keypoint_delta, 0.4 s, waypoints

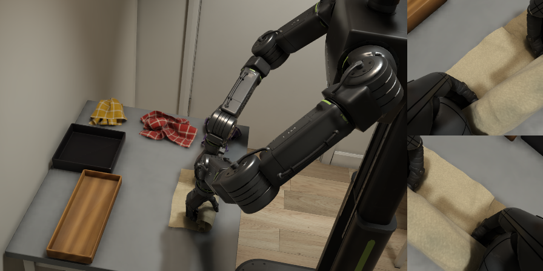R 140 1085 1116, 45 87 -19, -87 48 13, 42, tips 13 6 104, 18 60 106, 4 61 106, -11 60 102, -23 54 92. L 122 1083 991, 48 88 5, 87 -47 -13, 41, tips 13 -9 104, 18 -63 105, 3 -63 106, -11 -65 102, -23 -58 92. Base. Camera 1111, 7 63 77, 99 -11 0

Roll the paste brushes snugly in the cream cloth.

R468515504531457496571465490t501519498i499489498m500494498r500499500l500500500 L467514505532458495573464489t501483498i499508499m500505499r500503499l500500500 B500500500
